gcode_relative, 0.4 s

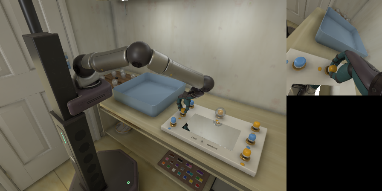R 391 -413 72, 0 -1 -100, 30 95 -1, 18, tips 14 30 124, 23 62 125, 6 63 125, -9 40 58, -21 40 53. Base. Camera -306 -753 606, 63 60 -49, 66 -75 -5

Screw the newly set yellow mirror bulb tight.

G91 G1 X0.4 Y0.2 Z-0.1 A0.3 B0.1 C-45.2 S3.2
M100 (thumb) -0.5 -6.2 2.5
M100 (index) 0.0 3.6 0.8
M100 (middle) -0.2 3.7 1.1
M100 (ring) -0.9 0.7 -0.7
